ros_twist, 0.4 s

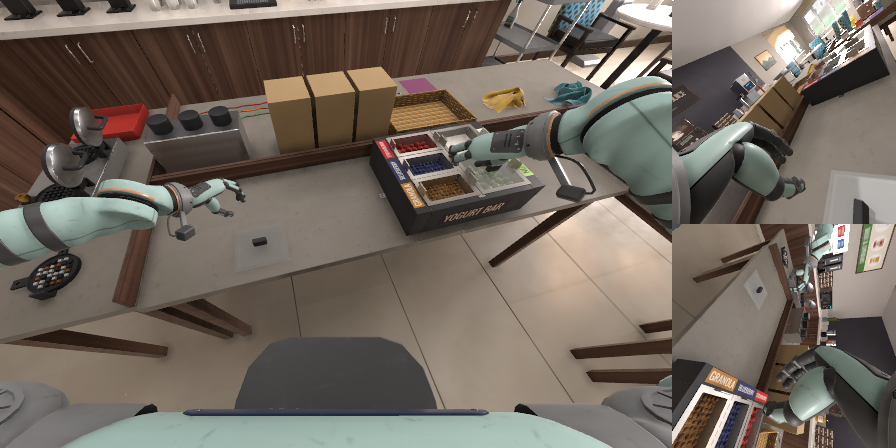R 472 -262 307, 56 -14 -81, 23 97 -1, 28, tips 13 19 104, 18 60 105, 3 60 106. L 461 246 181, 21 -21 -96, -85 44 -28, 29, tips 12 -19 105, 20 -61 105, 5 -60 105. Base. Head 0 50. Camera 122 0 607, 56 0 -83, 0 -100 0

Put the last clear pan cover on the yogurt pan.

right_twist: {linear: {x: -0.008, y: 0.008, z: 0.003}, angular: {x: 0.00, y: 0.00, z: 0.03}}
right_gripper: {position: 0.028}
right_thumb: {thumb_x: 0.000, thumb_y: 0.000, thumb_z: 0.000}
right_index: {index_x: 0.000, index_y: 0.000, index_z: 0.000}
right_middle: {middle_x: 0.000, middle_y: 0.000, middle_z: 0.000}
left_twist: {linear: {x: -0.003, y: -0.010, z: -0.085}, angular: {x: -0.41, y: 0.25, z: 0.47}}
left_gripper: {position: 0.029}
left_thumb: {thumb_x: 0.000, thumb_y: 0.000, thumb_z: 0.000}
left_index: {index_x: 0.000, index_y: 0.000, index_z: 0.000}
left_middle: {middle_x: 0.000, middle_y: 0.000, middle_z: 0.000}
cmd_vel: {linear: {x: 0.000, y: 0.000}, angular: {z: 0.000}}
head: {pan: 0.00, tilt: 0.00}
